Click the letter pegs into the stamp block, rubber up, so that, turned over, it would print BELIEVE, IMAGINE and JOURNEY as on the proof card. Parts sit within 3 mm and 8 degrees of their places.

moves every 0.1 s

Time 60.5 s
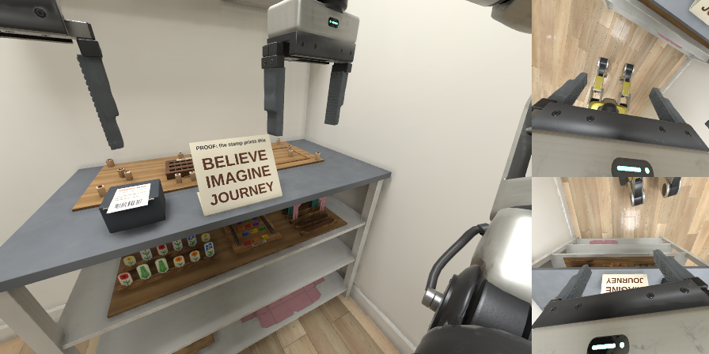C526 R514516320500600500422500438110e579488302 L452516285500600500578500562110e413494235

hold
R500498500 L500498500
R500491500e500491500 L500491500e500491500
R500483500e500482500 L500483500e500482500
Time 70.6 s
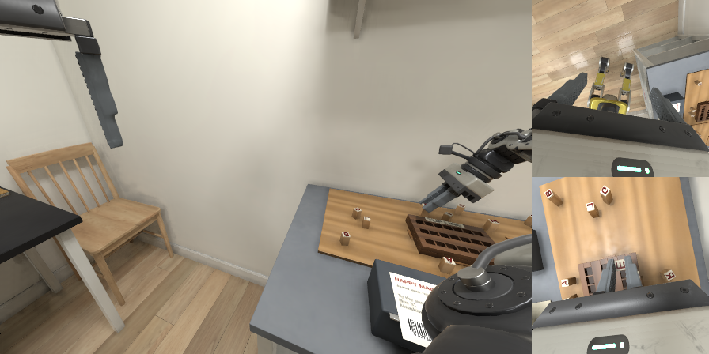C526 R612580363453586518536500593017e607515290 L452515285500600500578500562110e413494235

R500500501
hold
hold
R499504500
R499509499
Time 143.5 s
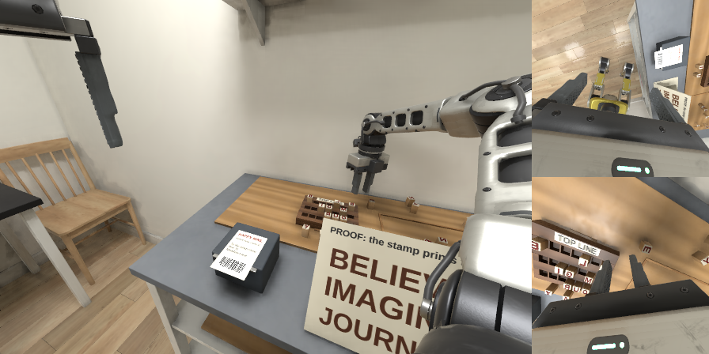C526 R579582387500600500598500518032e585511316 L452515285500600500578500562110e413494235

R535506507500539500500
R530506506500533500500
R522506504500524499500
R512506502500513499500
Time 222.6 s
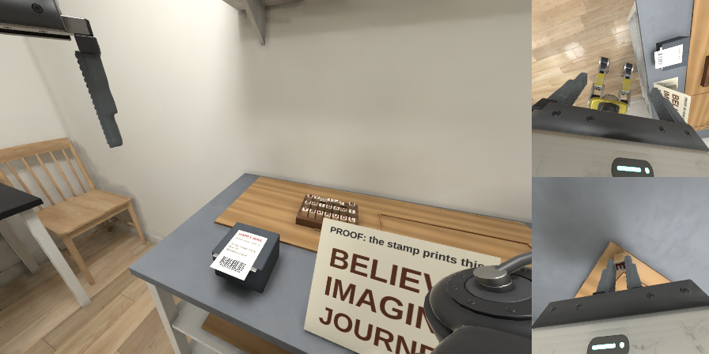C526 R661593292500600500410499456017e607504259 L452515285500600500578500562110e413494235

R490469509500498500500e490483497
R479467519500495500500e484475503
R467477530500493500500e480471515
R458490538500492500500e479473524
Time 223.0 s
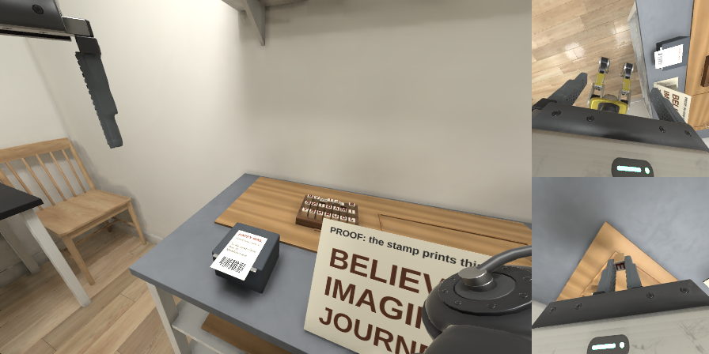C526 R653581300500600500413500450017e600494262 L452515285500600500578500562110e413494235

R455497540500491501500e479477526
R455498540501490501500e480481525
R455498541501490501500
R455498541500490500500
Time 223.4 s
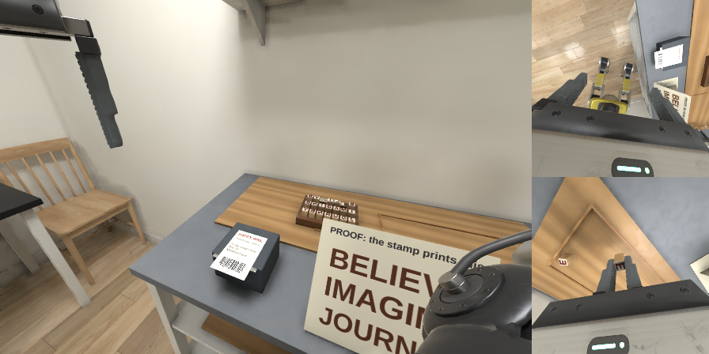C526 R634579317500600500421500439017e592486273 L452515285500600500578500562110e413494235

R455498541500490500500
R455499540501491501500
R455499540501491501500
R455500540500490500500e489499522
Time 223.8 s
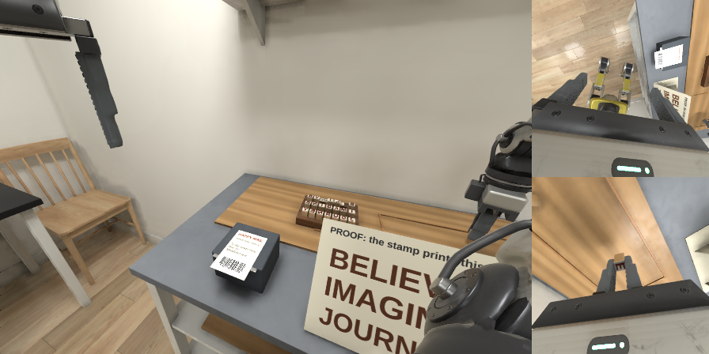C526 R614579335500600500430500428017e585483283 L452515285500600500578500562110e413494235

R455501541500490500500
R455501541500490501500
R455501540500491501500e498509523
R455502540501491500500e505515520
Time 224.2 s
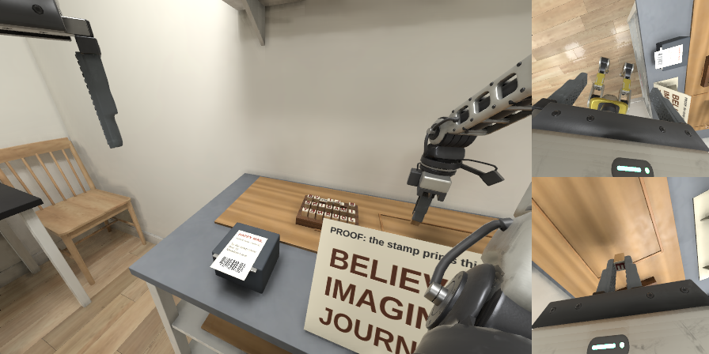C526 R595579352500600499442499419017e582485293 L452515285500600500578500562110e413494235

R455503541501490500500e501516525
R455502541501490500500e491515531
R455501541501490500500
R456501539500491501500
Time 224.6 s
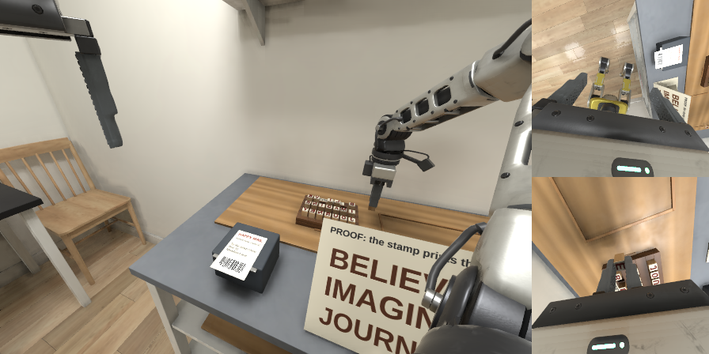C526 R575580369501600500454500411017e579491306 L452515285500600500578500562110e413494235

R463500533500492501500
R473500525501494501500
R485502513
R495504504
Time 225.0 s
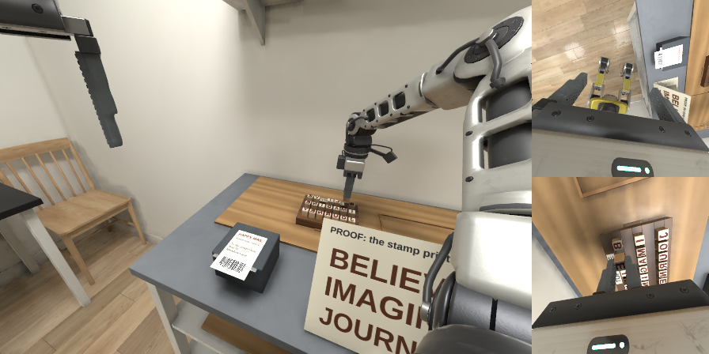C526 R563581380500600500462500408017e573496315 L452515285500600500578500562110e413494235

hold
hold
hold
R500506500
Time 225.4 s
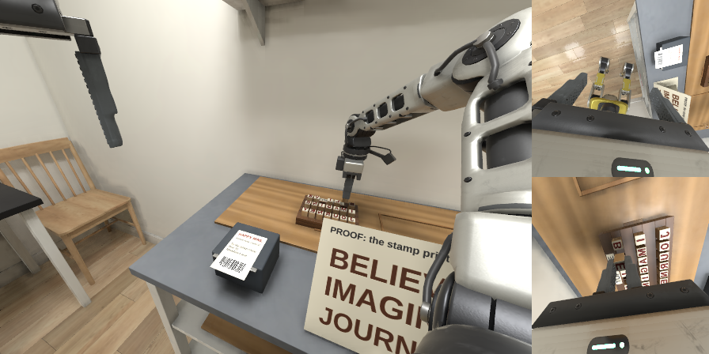C526 R563581380500600500462500408017e573496315 L452515285500600500578500562110e413494235

R500511500
R500513500
R500512500
R500510500
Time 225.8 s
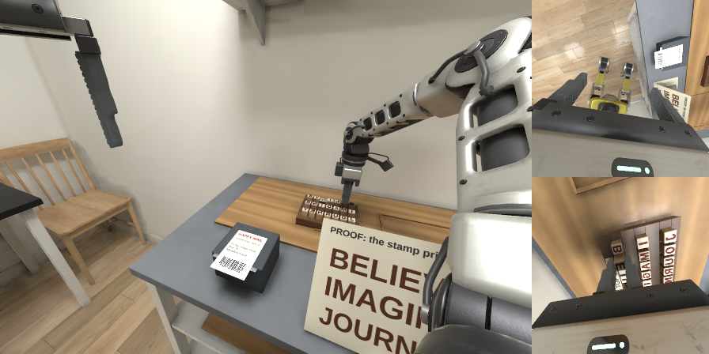C526 R563587380500600500462500407017e573498317 L452515285500600500578500562110e413494235

R500509500
R500509500
R500510500
R500510501
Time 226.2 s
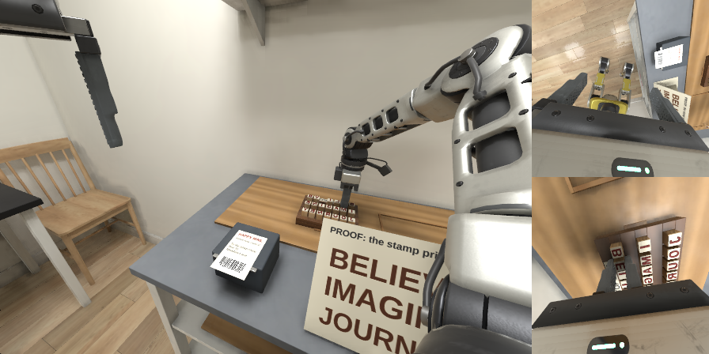C526 R563590380500600500462500407017e573500318 L452515285500600500578500562110e413494235

R500509501
R500507501
R500505501500500500500
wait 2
R500502500
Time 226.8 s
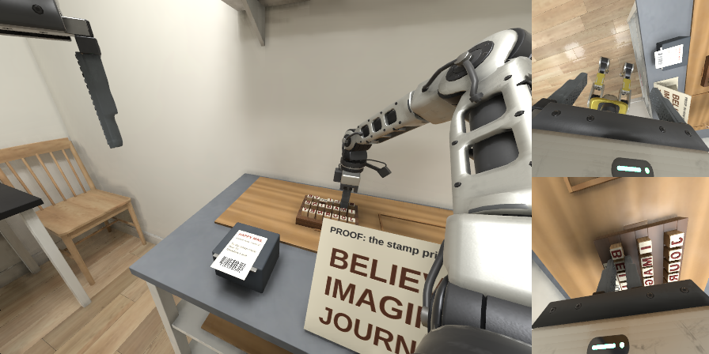C526 R563591381500600500462500407017e573500319 L452515285500600500578500562110e413494235

R500500500500500500515
R500499500500500500511
hold
hold
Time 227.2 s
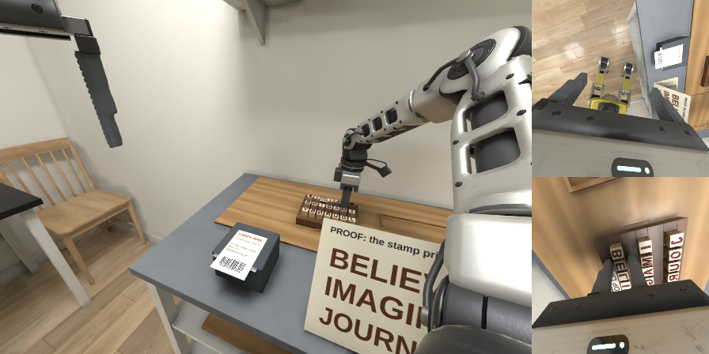C526 R563591380500600500462500407028e572500318 L452515285500600500578500562110e413494235

R500498500
R500487500
R503477500500499500504
R515480500500492500500
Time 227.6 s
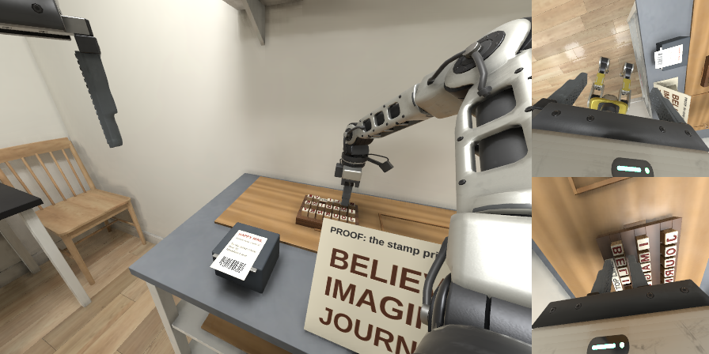C526 R564585380500600500463500407032e573498316 L452515285500600500578500562110e413494235

R531492499500484500500
R549498497500476500500
R561497496500470500500
R565497494500468500500
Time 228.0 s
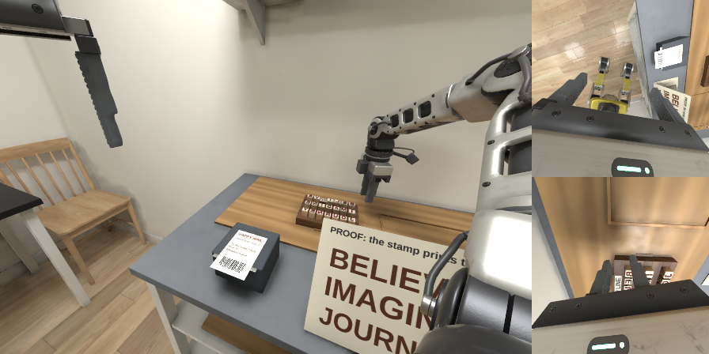C526 R583582379500600500495500400032e584502312 L452515285500600500578500562110e413494235

R563498492500467500500
R558498485500466499500
R554498479500466499500
R552498477500466499500
